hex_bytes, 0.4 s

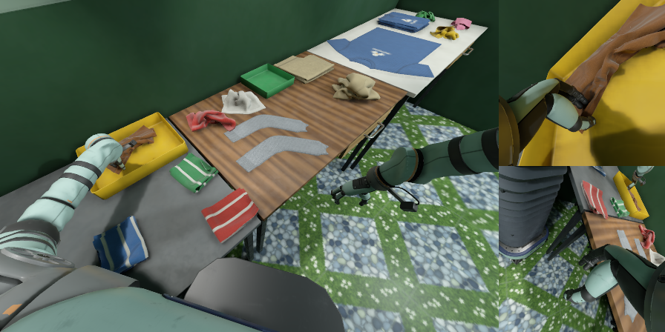R 296 529 237, 23 97 -6, -94 24 25, 53, tips 13 7 104, 18 72 106, 3 72 105. L -544 586 431, -3 100 2, 88 3 -47, 27, tips 12 -20 104, 18 -60 106, 3 -60 106. Base. Head 14 49. Camera 1382, -2 81 58, 100 3 0

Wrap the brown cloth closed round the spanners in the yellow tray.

7FE7FD80380080080057A8008008008008008008008008007FF805800800800800D6B7F67A480780086A80180086A801800800800800800
